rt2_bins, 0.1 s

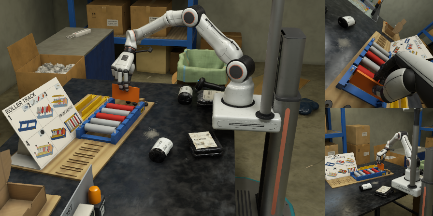R 676 -123 146, 5 5 -100, 22 97 7, 1, tips 21 55 176, 34 76 178, 9 77 178, -15 60 80, -31 59 72. Base. Camera 206 1901 977, 12 -90 -42, -99 -13 0

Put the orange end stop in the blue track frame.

0 128 128 126 128 128 128 255 128 128 128 128 128 128 128 128 128 128 128 128 128 128 128 128 128 128
